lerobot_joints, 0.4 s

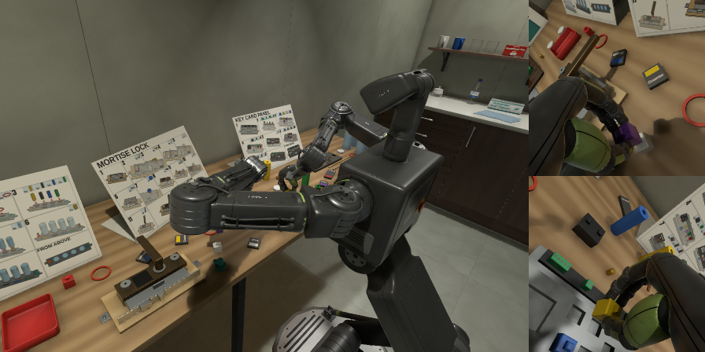R joints 100 14 -103 127 62 -100 109, 368 -31 105, -1 -21 -98, 100 -1 0, 17, tips 15 32 124, 23 63 125, 6 64 125, -10 42 56, -22 41 51. L joints 101 58 -107 132 64 -108 135, 385 297 106, 0 0 -100, -43 -90 0, 17, tips 16 -31 124, 23 -63 125, 6 -63 125, -10 -43 55, -22 -42 51. Torso joints 363. Base. Camera -194 728 703, 59 -64 -50, -71 -70 7
{"right_j1.pos": 100.2, "right_j2.pos": 14.0, "right_j3.pos": -102.9, "right_j4.pos": 126.8, "right_j5.pos": 61.7, "right_j6.pos": -100.0, "right_j7.pos": 109.0, "right_grip.pos": 17, "right_thumb_x.pos": 14.8, "right_thumb_y.pos": 32.0, "right_thumb_z.pos": 123.9, "right_index_x.pos": 23.2, "right_index_y.pos": 63.4, "right_index_z.pos": 125.4, "right_middle_x.pos": 6.3, "right_middle_y.pos": 63.9, "right_middle_z.pos": 124.9, "right_ring_x.pos": -10.3, "right_ring_y.pos": 42.2, "right_ring_z.pos": 55.9, "right_little_x.pos": -21.8, "right_little_y.pos": 41.4, "right_little_z.pos": 51.0, "left_j1.pos": 101.0, "left_j2.pos": 58.2, "left_j3.pos": -106.8, "left_j4.pos": 131.9, "left_j5.pos": 64.0, "left_j6.pos": -107.8, "left_j7.pos": 135.5, "left_grip.pos": 17, "left_thumb_x.pos": 15.6, "left_thumb_y.pos": -31.0, "left_thumb_z.pos": 124.2, "left_index_x.pos": 23.4, "left_index_y.pos": -62.7, "left_index_z.pos": 125.4, "left_middle_x.pos": 6.0, "left_middle_y.pos": -62.6, "left_middle_z.pos": 125.0, "left_ring_x.pos": -10.1, "left_ring_y.pos": -43.4, "left_ring_z.pos": 55.4, "left_little_x.pos": -21.9, "left_little_y.pos": -41.6, "left_little_z.pos": 50.8, "t1.pos": 362.7, "forward.pos": 0.0, "left.pos": 0.0, "turn_left.pos": 0.0}

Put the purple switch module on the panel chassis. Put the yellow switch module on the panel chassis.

{"right_j1.pos": 96.7, "right_j2.pos": 12.8, "right_j3.pos": -106.4, "right_j4.pos": 125.8, "right_j5.pos": 57.1, "right_j6.pos": -99.1, "right_j7.pos": 110.8, "right_grip.pos": 2, "right_thumb_x.pos": 16.9, "right_thumb_y.pos": 51.2, "right_thumb_z.pos": 117.1, "right_index_x.pos": 21.8, "right_index_y.pos": 52.5, "right_index_z.pos": 122.1, "right_middle_x.pos": 5.4, "right_middle_y.pos": 55.4, "right_middle_z.pos": 120.8, "right_ring_x.pos": -10.6, "right_ring_y.pos": 42.5, "right_ring_z.pos": 55.6, "right_little_x.pos": -21.4, "right_little_y.pos": 41.4, "right_little_z.pos": 50.9, "left_j1.pos": 101.0, "left_j2.pos": 58.2, "left_j3.pos": -106.8, "left_j4.pos": 131.9, "left_j5.pos": 64.0, "left_j6.pos": -107.8, "left_j7.pos": 135.5, "left_grip.pos": 2, "left_thumb_x.pos": 17.2, "left_thumb_y.pos": -52.7, "left_thumb_z.pos": 116.5, "left_index_x.pos": 21.9, "left_index_y.pos": -51.6, "left_index_z.pos": 122.0, "left_middle_x.pos": 6.1, "left_middle_y.pos": -52.7, "left_middle_z.pos": 120.6, "left_ring_x.pos": -10.2, "left_ring_y.pos": -43.7, "left_ring_z.pos": 55.2, "left_little_x.pos": -21.5, "left_little_y.pos": -41.6, "left_little_z.pos": 50.8, "t1.pos": 362.7, "forward.pos": 0.3, "left.pos": 0.1, "turn_left.pos": 0.0}
